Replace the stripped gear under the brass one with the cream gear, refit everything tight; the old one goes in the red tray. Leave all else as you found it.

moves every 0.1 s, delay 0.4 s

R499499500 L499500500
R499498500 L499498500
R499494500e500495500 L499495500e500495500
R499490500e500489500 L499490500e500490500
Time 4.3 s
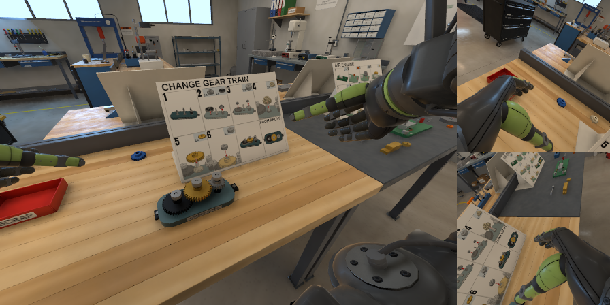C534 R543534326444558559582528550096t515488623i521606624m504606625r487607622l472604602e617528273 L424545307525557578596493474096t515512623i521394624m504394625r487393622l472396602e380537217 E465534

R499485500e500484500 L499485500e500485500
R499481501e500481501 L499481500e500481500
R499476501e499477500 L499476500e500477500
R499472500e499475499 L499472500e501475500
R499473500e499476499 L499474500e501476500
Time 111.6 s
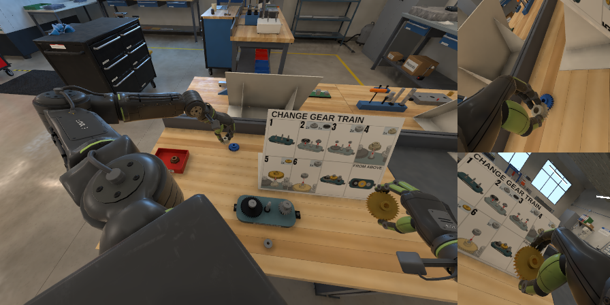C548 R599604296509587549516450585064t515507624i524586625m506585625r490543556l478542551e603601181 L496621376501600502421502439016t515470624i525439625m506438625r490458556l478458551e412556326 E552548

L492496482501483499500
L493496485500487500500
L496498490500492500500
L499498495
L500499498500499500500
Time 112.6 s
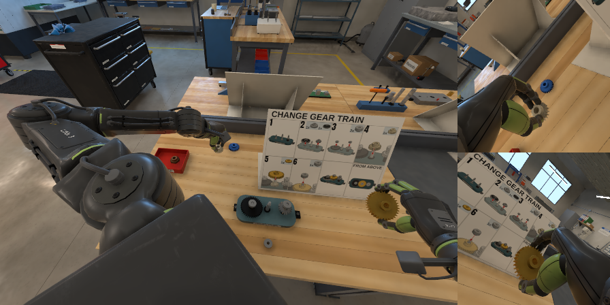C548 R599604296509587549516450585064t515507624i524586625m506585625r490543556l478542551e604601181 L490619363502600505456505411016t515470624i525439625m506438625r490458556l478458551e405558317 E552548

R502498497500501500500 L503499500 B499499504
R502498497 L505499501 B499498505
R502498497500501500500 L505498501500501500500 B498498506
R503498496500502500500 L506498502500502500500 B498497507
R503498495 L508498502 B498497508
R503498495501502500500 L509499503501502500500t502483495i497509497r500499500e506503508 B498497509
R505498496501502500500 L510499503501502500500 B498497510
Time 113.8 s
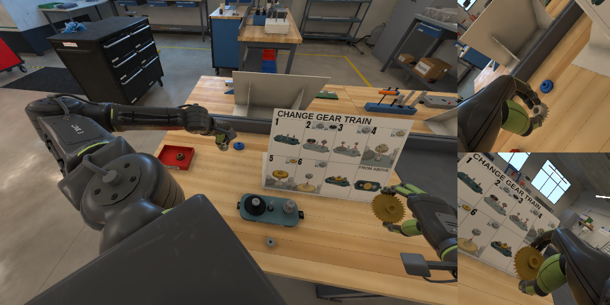C548 R602604294511587549520450584064t515507624i524586625m506585625r490543556l478542551e603601180 L496619365502600505452505413016t516470624i523438625m506438625r490457556l478458551e410558323 E552548

R505498494500503500500 L515498505501503500500 B496494516
R507498493500503500500 L517499505501503500500 B497494517
R508499492500504500500 L518499505500504500500 B496494518
R507498492500504500500 L518499506500504500500 B496493520
R506497491500504499500 L519498505500504500500t500483495 B495493520
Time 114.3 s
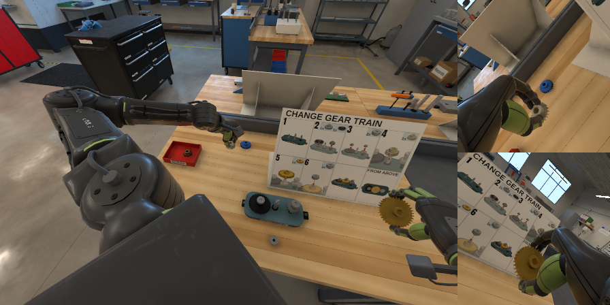C548 R605604292513587548525451583064t515507624i524586625m506585625r490543556l478542551e603601178 L503619368503600504447505415016t516470624i523438625m506438625r490457556l478458551e415557329 E552548

R507498491500504499500 L520498504500504500500 B495493521
R508499490500504500500 L520498504501504500500 B495492521
R508498490501504500500 L521498505501504499500 B495492522
R508498490501505500500 L523498504500505499500 B495492522
R507498490500505500500 L523498504500505500500 B495492523
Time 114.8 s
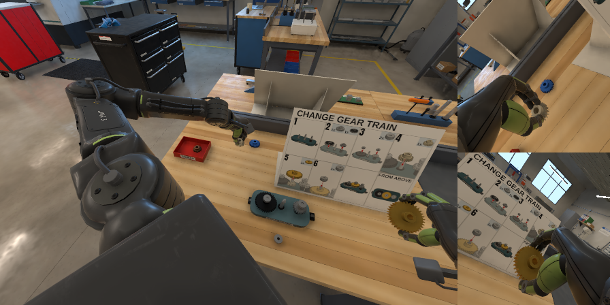C548 R609604288517587546530451582064t515507624i524586625m506585625r490543556l478542551e602602175 L513620372503600504441505419016t516470624i523438625m506438625r490457556l478458551e423555336 E552548

R507498490500505500500 L523499504500504500500 B495492524
R508498489500505500500 L523498503500505500500 B495492524
R508498489500505500500 L524498503501505500500e523494510 B495491524
R508498489500505500500 L525498503501505500500e525493509 B495491525
R508498488500505500500 L525498502500505499500 B494491525
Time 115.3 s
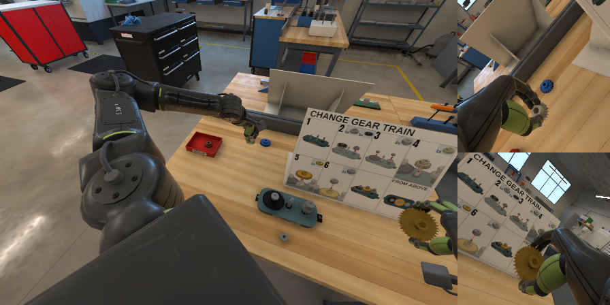C548 R614604284521587545537450579064t515507624i524586625m506585625r490543556l478542551e601602172 L525619375503600504435505424016t515470624i523438625m506438625r490457556l478458551e433554343 E552548

R507499488500504500500 L524499502500505500500 B494491525
R506497488500505500500 L524498501500505500500 B494491525
R506498488500505500500 L526498500500505499500 B495491525
R507498488500505500500 L526498501501505499500 B495491525
R507499488500505500500 L526498501501505500500 B495491525
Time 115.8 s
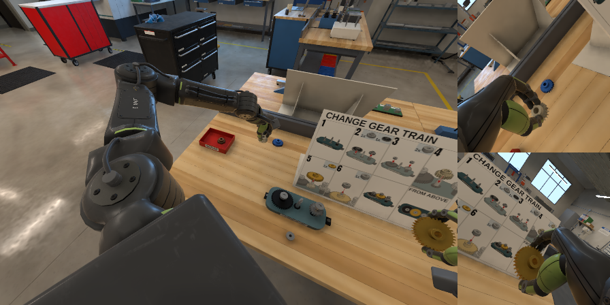C548 R618604279524587543544451575064t515507624i524586625m506585625r490543556l478542551e600602168 L536620378503600504429505430016t515470624i523438625m506438625r490457556l478458551e444551348 E552548

R506499488500505500500 L525499499500505500500 B494491525
R506498488500505499500 L524499498500505500500 B494491525
R505498487500505500500 L524498498500504500500e524496502 B494491525
R505498487500505500500 L524497499500504499500e527496502 B495492525
R505498488500505500500 L524498499501505499500 B495492524
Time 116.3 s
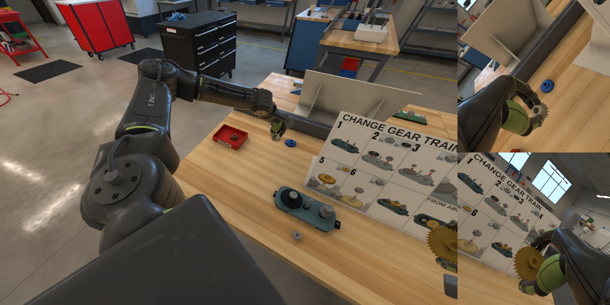C548 R622604273528587540551451571064t515507624i524586625m506585625r490543556l478542551e598601164 L552619379504600504422505438016t515470624i523438625m506438625r490457556l478458551e457550352 E552548

R505498489500505500500 L524499498501505500500 B495492524
R504499489500504500500 L523500497500504500500 B495491523
R504498488500504500500 L522498496500504499500 B495492523
R504498488500504500500 L521498496500505500500 B495492522
R503498489500505499500 L520498497500505500500 B495492522
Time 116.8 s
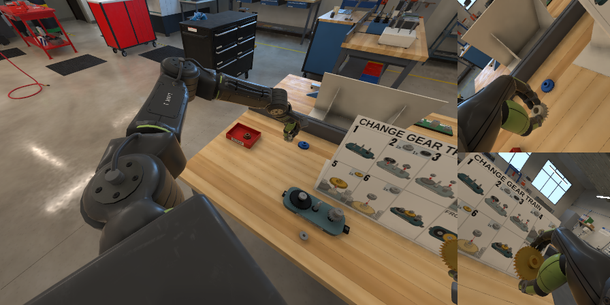C548 R626605267532587537557451565064t515507624i524586625m506585625r490543556l478542551e597601160 L565620379505600503417506445016t515470624i523438625m506438625r490457556l478458551e470550354 E552548

R502498489500505499500 L520499497500504500500 B495493521
R502498490500504500500 L520499496501503499500 B496493520
R502498490500503500500e502498494 L519498495501504499500 B496493519
R503499490500504500500e502498494 L518498496500504500500e520501495 B496493519
R502498490500504500500 L517498496500503500500e521499495 B496494518
